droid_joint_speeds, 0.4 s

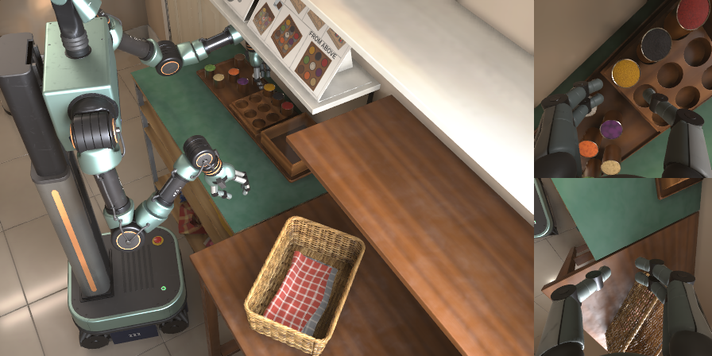R joints 0 16 140 20 -112 15, 428 -248 173, 43 7 -90, 90 0 43, 33, tips 0 -26 145, 12 25 147, -12 25 146. L joints 39 16 67 20 -95 59, 646 347 90, 21 -9 -97, -43 -90 -1, 55, tips 0 37 145, 12 -36 147, -12 -36 146. Torso joints 709. Base. Camera 247 -1308 1484, 16 63 -76, 97 -22 3

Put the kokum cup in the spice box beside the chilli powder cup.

[0.00, 0.00, 0.00, 0.00, 0.00, 0.00, 0.73, 0.000, 0.000, 0.000, 0.000, 0.000, 0.000, 0.000, 0.000, 0.000, -0.30, 0.29, 0.36, 0.34, -0.09, -0.10, 0.55, 0.000, 0.000, 0.000, 0.000, 0.000, 0.000, 0.000, 0.000, 0.000, 0.000, 0.000, 0.000, 0.000]
